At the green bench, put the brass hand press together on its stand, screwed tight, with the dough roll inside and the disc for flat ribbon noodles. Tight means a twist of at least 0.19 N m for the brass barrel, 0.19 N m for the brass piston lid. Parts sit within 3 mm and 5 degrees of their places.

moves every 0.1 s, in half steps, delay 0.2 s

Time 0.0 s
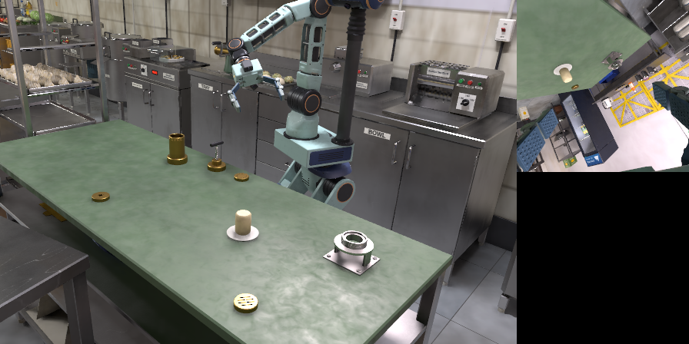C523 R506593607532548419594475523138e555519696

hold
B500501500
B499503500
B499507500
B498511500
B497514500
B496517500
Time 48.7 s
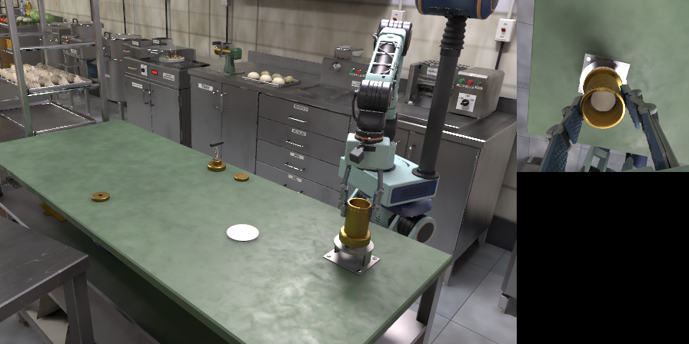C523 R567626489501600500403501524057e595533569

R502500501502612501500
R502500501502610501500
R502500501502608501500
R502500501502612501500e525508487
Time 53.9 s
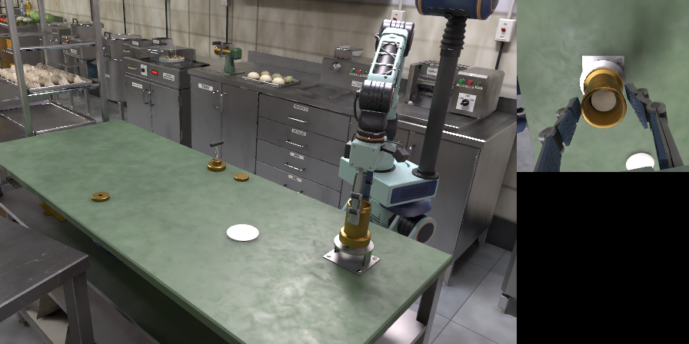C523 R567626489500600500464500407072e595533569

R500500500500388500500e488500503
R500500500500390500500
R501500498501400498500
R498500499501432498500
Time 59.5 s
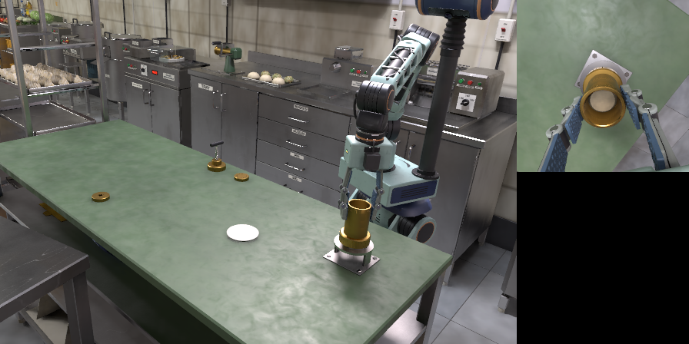C523 R567627489500600500600500504058e610536563

hold
hold
hold
R500498500500498500500
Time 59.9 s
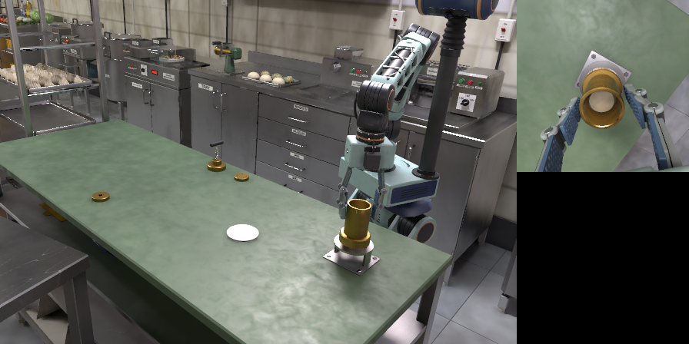C523 R568627489500600500600500502073e610536563

R500486500500488500500
R500470500500476500500
R499446502500456500500
R494428508500436500500
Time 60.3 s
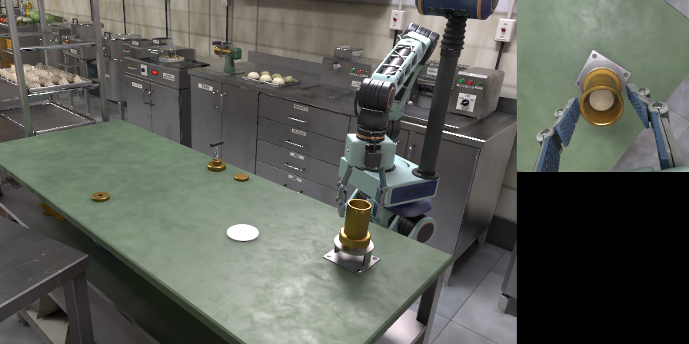C523 R568625489500600500600500508075e609536563

R476428532500430500500
R458442558500430500503
R446464580501432498500
R441480586501432498500
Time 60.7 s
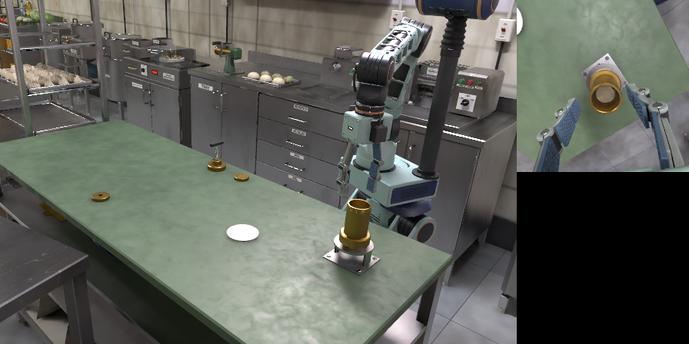C523 R564611493500600500586500551075e606532569

R441492586501432498500
R440496588502432501500
R440498588502434501500
R439500589502432501504
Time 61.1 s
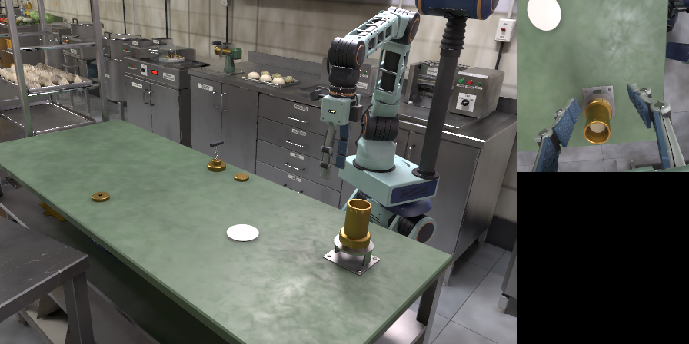C523 R551607512500600499549500587078e601526582

R440504588501432498500
R440506588503432500503
R439506589502432501500
R440506588500432500500
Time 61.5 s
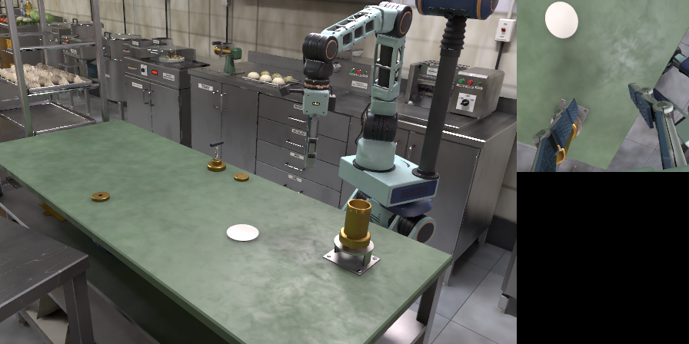C523 R538607531500600499501501600083e598523593

R440508588503432500500
R440510588503430500500
R441512586502432501500
R440512588500432500504
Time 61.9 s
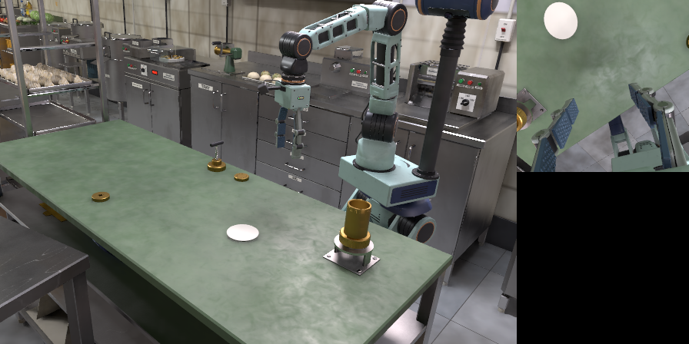C523 R524609550500600500452500588083e596522598

R440512588500432500500
R439512589502430501505
R440512588502432501500e472506491
R441514586502432501500
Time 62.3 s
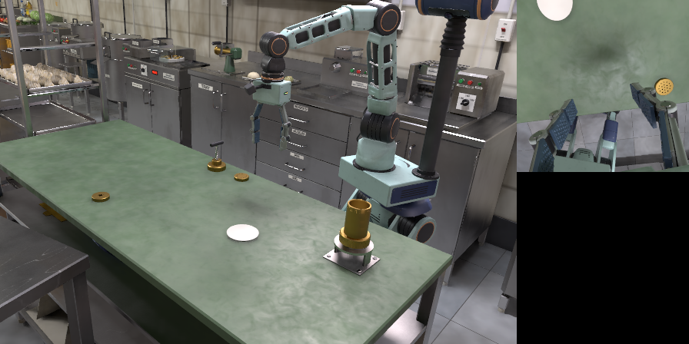C523 R511611569501600499415501552088e591522600

R441516586502430501500
R439516589502432501503
R440516588500432500500
R441516586500432500500
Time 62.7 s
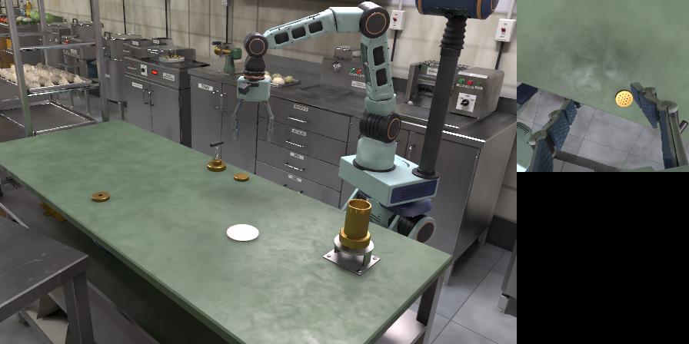C523 R498615587500600500400501504090e584524599

R441516586502432501500
R440518585500430503500
R440520588500430503500
R440520588500432500504
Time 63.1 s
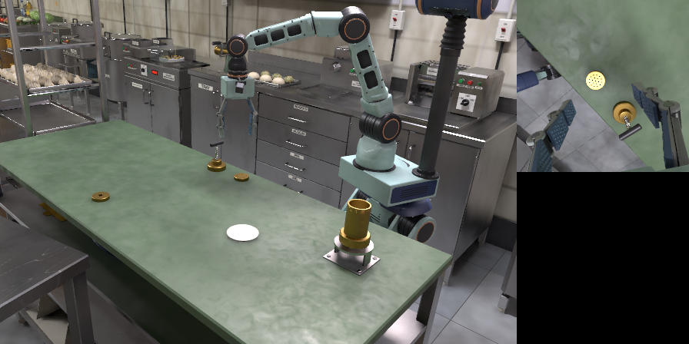C523 R485618606501600500411501455091e571528601

R447520578500438500500e442534526
R451520571500444503500e450532525
R465516549500458503500
R480512530502474501500
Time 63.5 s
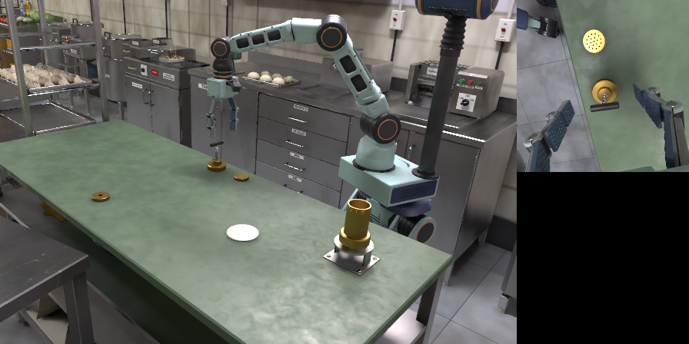C523 R472622624501600500442500418095e558535607

R492506514502488501500
R498502503
hold
hold
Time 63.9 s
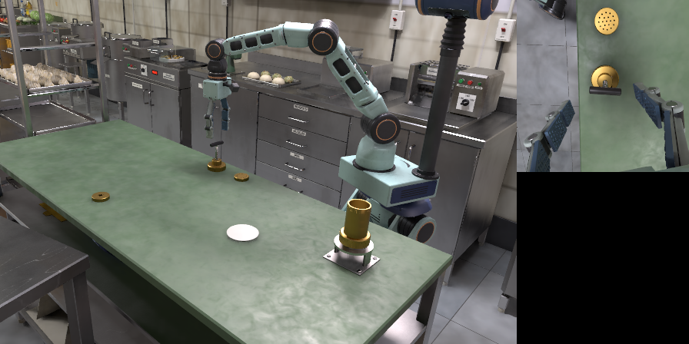C523 R468625630501600500457500410095e552539610

hold
hold
R497512498
R495530496500500500497
R495554496
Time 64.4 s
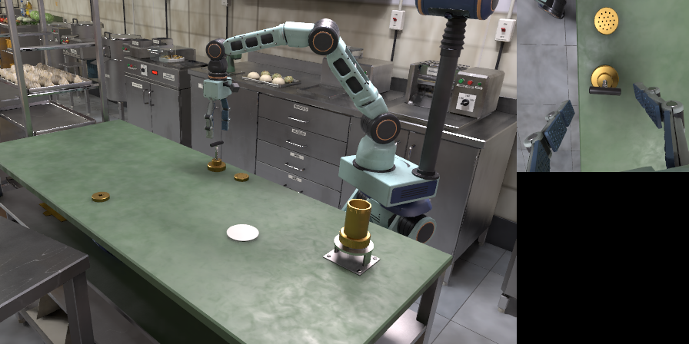C523 R468625629500600500457500410095e552539610

R498570499500500500495
R500578500e484512511
R500580500500500500496e484512521
R500578500e484512528
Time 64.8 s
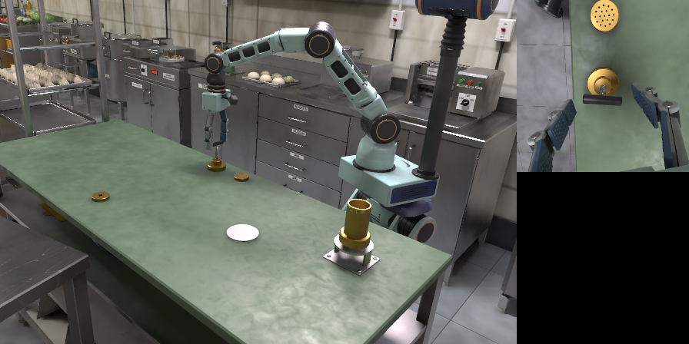C523 R468637629501600500457500410090e549541610

R500572500499500502495e483514522
R500552500e489512514
R500532500e493508510
R501514498e498504506
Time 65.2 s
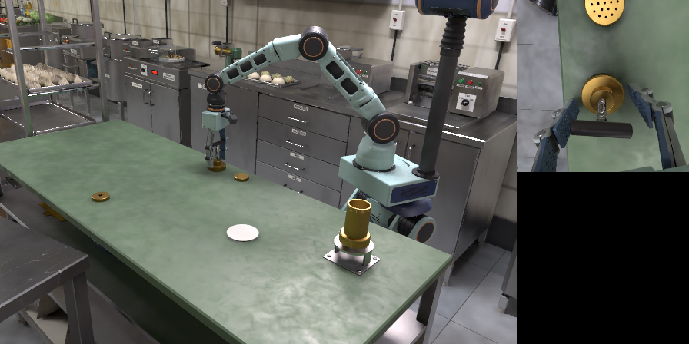C523 R468653629500600500457500410081e545544615

R500504500e500500503
hold
hold
R500500500500500500475
hold
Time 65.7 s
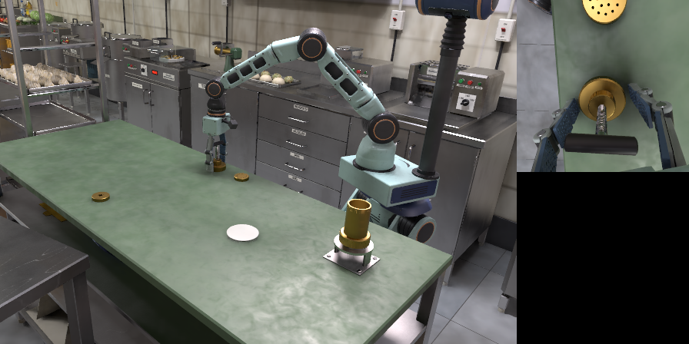C523 R468656629500600500457500410081e544545616

hold
hold
hold
hold
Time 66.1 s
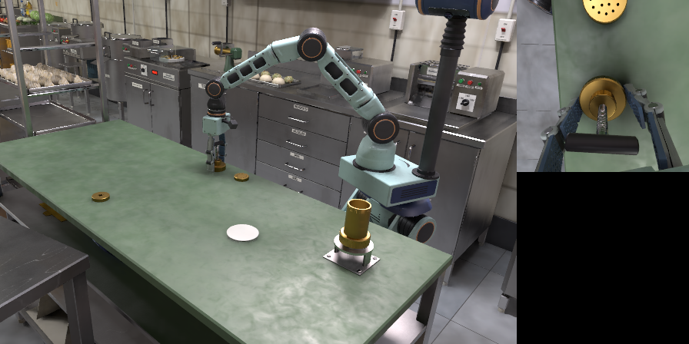C523 R468656629500600500457500410068e544546616

R500498500
R500488500
R500472497500498500500
R507444488500490500500
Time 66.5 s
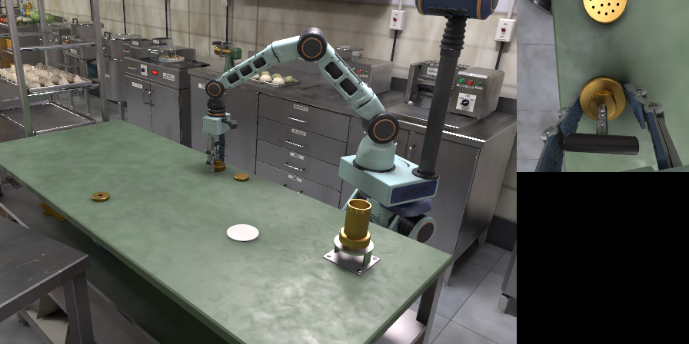C523 R468656629500600500457500410067e544545616

R517422475500480500500
R531420456500474500500
R542428442500472500500
R550438428500470500500
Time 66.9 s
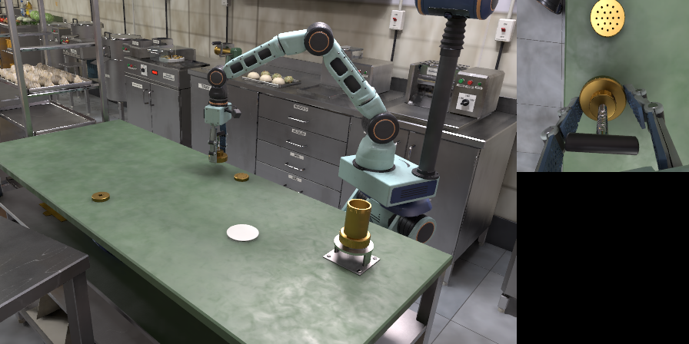C523 R470644625500600500467500406067e549541616

R553448425501472498500
R554456420500472497500
R556460417500470497500
R559462417498470499500e552474497
